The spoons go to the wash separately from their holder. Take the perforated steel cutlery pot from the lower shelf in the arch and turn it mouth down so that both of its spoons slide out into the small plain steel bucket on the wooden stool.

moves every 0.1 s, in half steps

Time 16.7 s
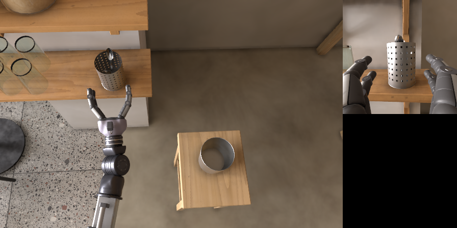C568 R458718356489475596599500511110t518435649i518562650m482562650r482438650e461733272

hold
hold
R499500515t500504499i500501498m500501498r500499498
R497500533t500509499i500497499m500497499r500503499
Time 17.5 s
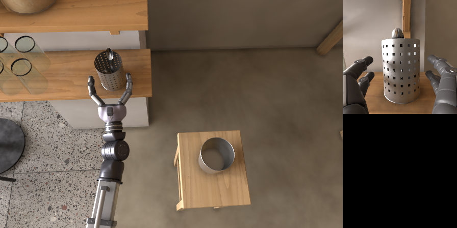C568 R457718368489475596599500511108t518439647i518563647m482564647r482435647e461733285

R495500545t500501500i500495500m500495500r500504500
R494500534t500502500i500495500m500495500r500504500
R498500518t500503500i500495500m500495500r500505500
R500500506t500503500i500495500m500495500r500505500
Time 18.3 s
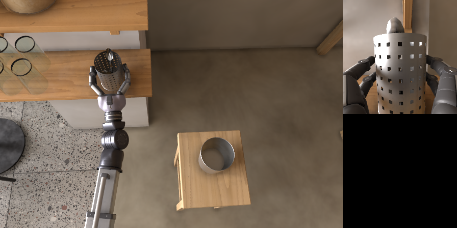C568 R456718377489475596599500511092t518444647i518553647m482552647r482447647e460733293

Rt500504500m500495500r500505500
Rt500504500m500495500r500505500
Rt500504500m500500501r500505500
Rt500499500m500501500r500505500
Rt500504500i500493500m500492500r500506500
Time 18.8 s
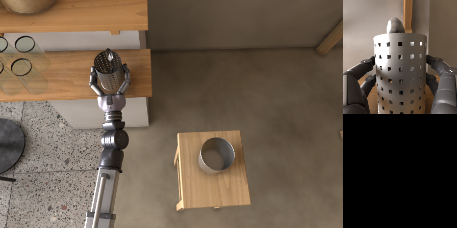C568 R456718377489475596599500511089t518449647i518554647m482549647r482454647e460733293

Rt500515500i500477500m500476498r500521498
Rt500525498i500463496m500462493r500535493
Rt500528497i500461494m500459491r500539491
Rt500527496
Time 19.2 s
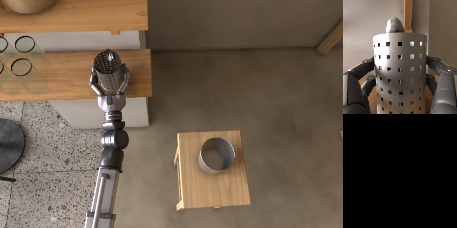C568 R456718377489475596599500511082t518451647i518549647m482546647r482456647e460733293

R500490494506500502500m500461491
R501480484510500501500
R501476462511500498500m500460491
R505478438511498498500
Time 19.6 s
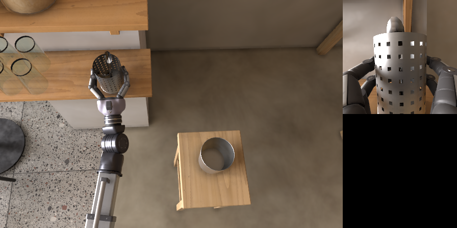C568 R456714373489469594599499511082t518452646i518550647m482546647r482457647e460733290

R507484413508498496500
R512492394504498495500
R528502389499500491500
R549510396496502488500
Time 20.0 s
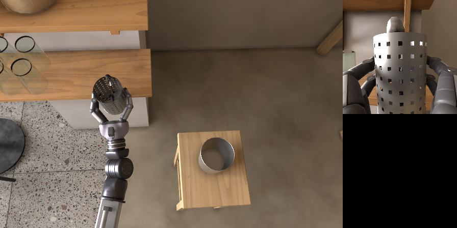C568 R461713348487467593599493512082t518452646i518549647m482546647r482457647e464733269

R573520413493504485500
R588526429489506482500
R599530446488508479500
R604532456486508478500
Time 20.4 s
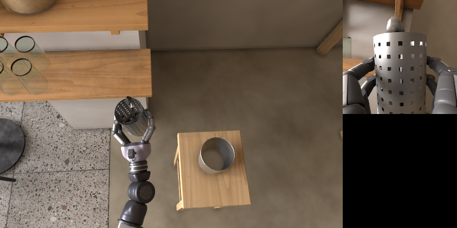C568 R481719333487476596597479508082t518452646i518549647m482546647r482457647e479733252

R607536465484508478500
R607536472484506478500
R613536474484506478500
R610538475484506478500
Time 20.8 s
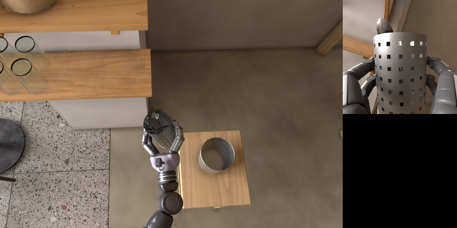C568 R505727327488490599593464507082t518452646i518549647m482546647r482457647e498733245

R611540473483506475500
R611540473483504475500
R610540475483504475500
R610542475481504474500
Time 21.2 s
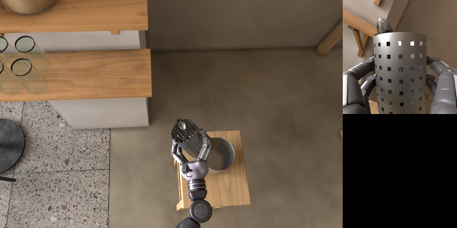C568 R530736321491505599585448510082t518452646i518549647m482546647r482457647e518733240

R609542474482502473500
R609540474482500473500
R610542475482498473500
R608542476481496474500
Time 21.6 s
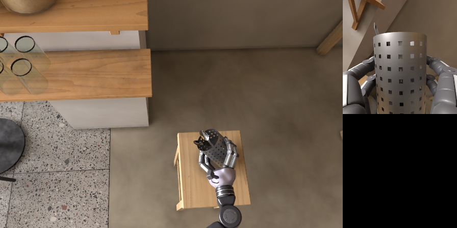C568 R554745315492520598572433520082t518452646i518549647m482546647r482457647e539733238

R608542476479496474500
R609542474480496472500
R597538477483496475500
R583532480484496478500
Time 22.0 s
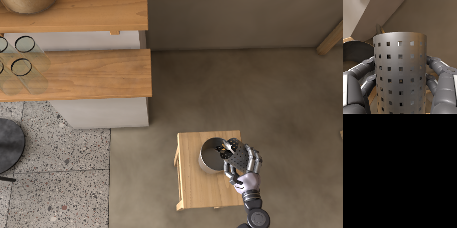C568 R576754310494534594557424531082t518452646i518549647m482546647r482457647e559733236

R562524486489496483500
R542516489491496490500
R521508495
R507502498499500497500
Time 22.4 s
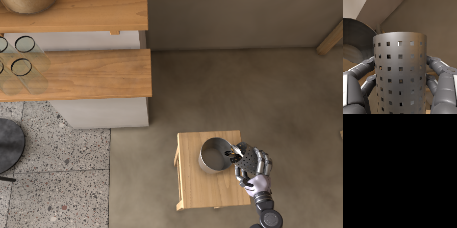C568 R584757308494539592551422537082t518452646i518549647m482546647r482457647e568733236

hold
hold
R499500504500498494500
R499500510501494485500
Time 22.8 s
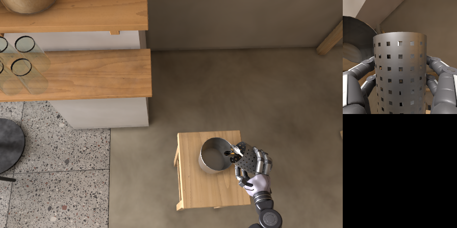C568 R584757308494539592549421537082t518452646i518549647m482546647r482457647e568733236

R499500515500488475500
R498500518502484465500
R495500521502482458500
R490500522503480455500
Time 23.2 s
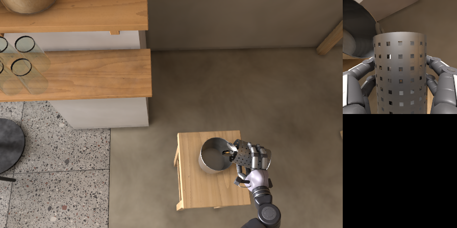C568 R583758313494539592519410540082t519452646i518549647m482546647r482457647e568733240

R486498521504480453500
R483498519503480450500
R480500516503480450500
R478500516503478450500
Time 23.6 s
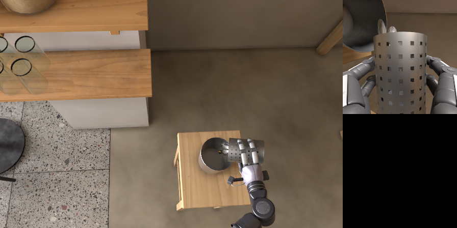C568 R579758317494539592478410537082t519452646i518549647m482546647r482457647e565733244

R473500516503478450500
R472500514504480453500
R471498511504480453500
R470500508503478450500
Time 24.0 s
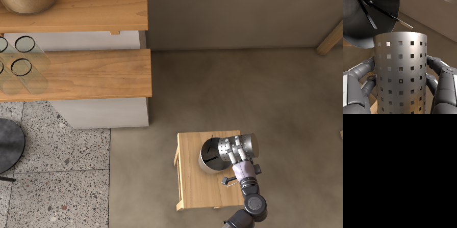C568 R573757320494539592441425529082t519452646i518549647m482546647r482457647e559733246

R468500508502478452500
R468500506504480453500
R469500504503480450500
R467500503503478450500
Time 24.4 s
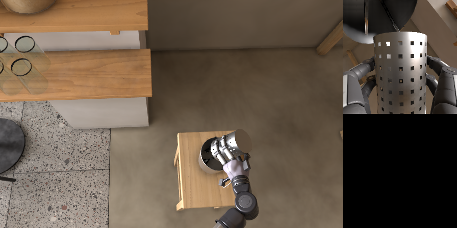C568 R566758321494539592414451516082t519452646i518549647m482546647r482457647e553733247

R470500502503478450500
R472500501504478453500
R477498500502480456500
R479500499503484461500
